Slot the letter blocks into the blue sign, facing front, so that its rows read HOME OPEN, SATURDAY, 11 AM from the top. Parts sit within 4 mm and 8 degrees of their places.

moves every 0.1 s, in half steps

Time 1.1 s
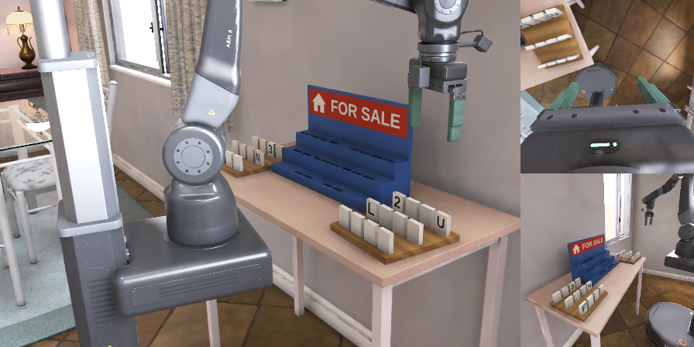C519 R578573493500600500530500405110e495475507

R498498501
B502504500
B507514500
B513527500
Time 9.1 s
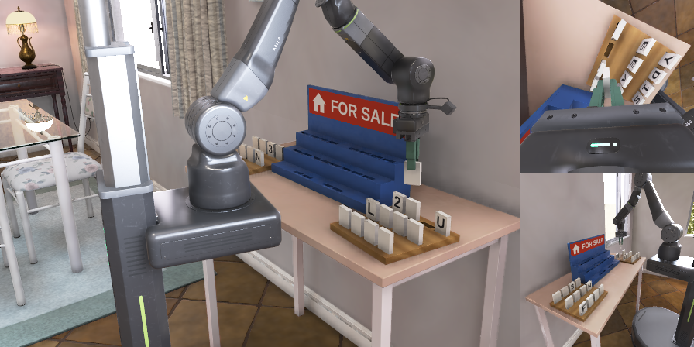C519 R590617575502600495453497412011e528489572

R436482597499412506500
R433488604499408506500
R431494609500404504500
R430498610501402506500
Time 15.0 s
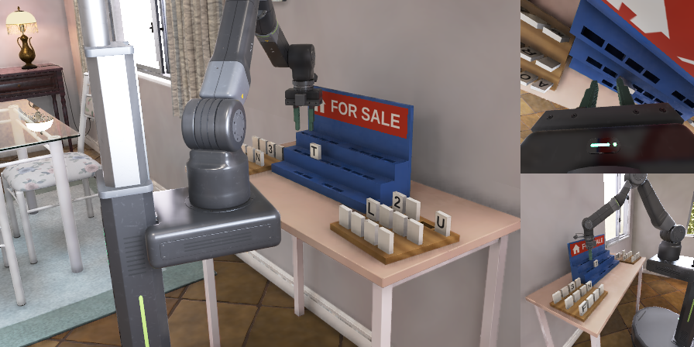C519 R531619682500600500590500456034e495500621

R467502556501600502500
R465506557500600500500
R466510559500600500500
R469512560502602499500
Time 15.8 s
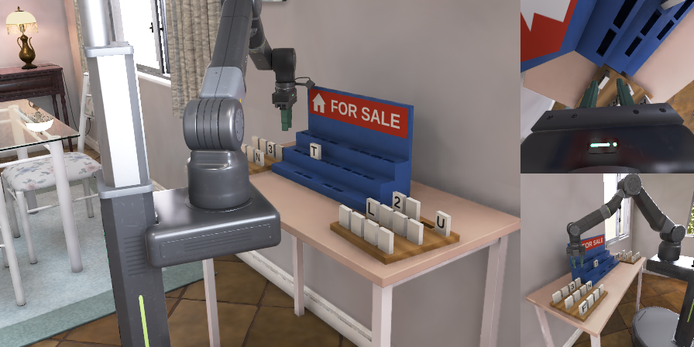C519 R519625708500600500459500409034e488515636

R484524543500594500500
R489524535500588500500
R492522529502576499500
R494518520502560499500
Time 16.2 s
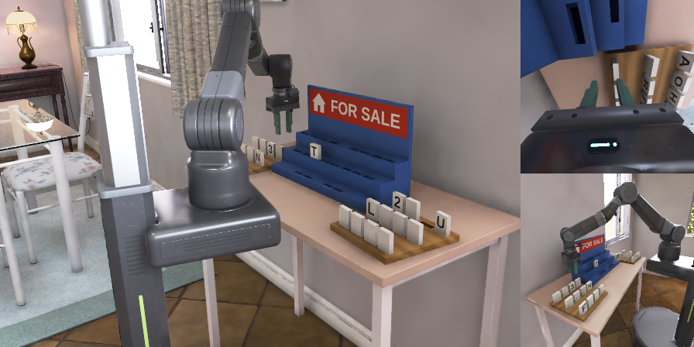C519 R516631716500600499411500454034e487524642

R496508512502536499500
R498502504500516500500
R500500500500506500500
hold
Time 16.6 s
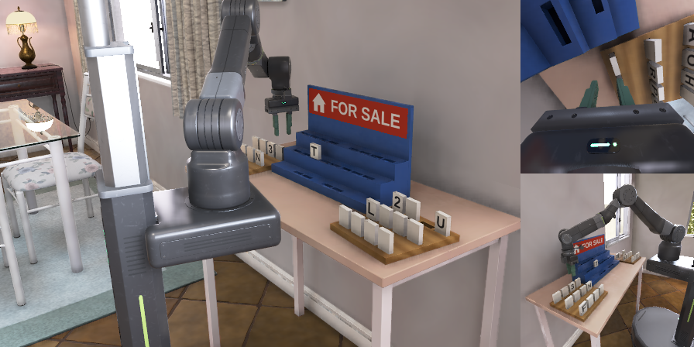C519 R516632718500600499404500471034e487526644

hold
hold
R480498517500494500500
R461500539500488500500
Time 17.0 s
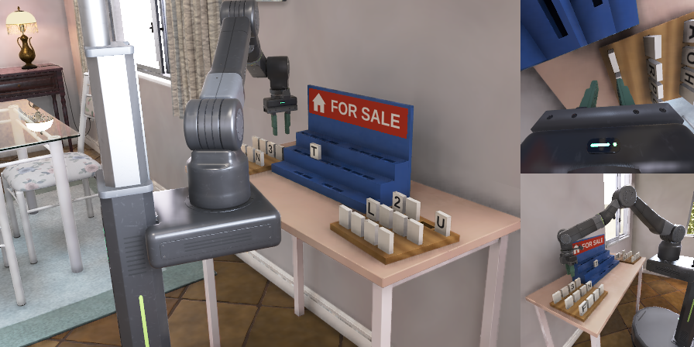C519 R515632720500600499405500469034e486527645

R446504553500484500500
R441504560503482501500
R437504565503480501500
R437504565500480500500
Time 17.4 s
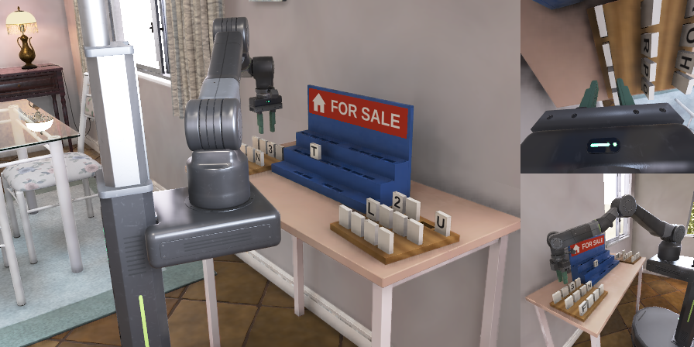C519 R500633736500600500411500455034e479539651

R444504558500484500500
R454502548500486500500
R470500528
R486500511503496501500
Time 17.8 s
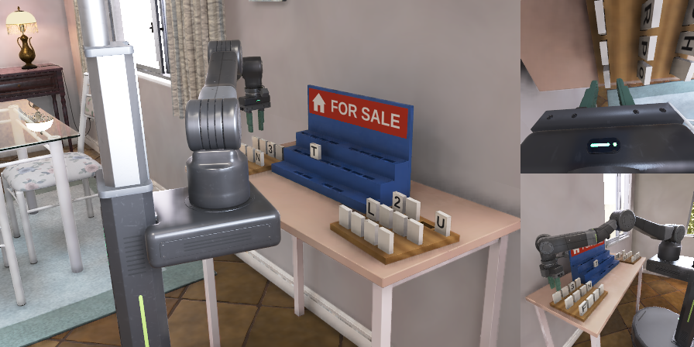C519 R492634745500600499415500447034e474555656

hold
R499498498500500500500
hold
hold
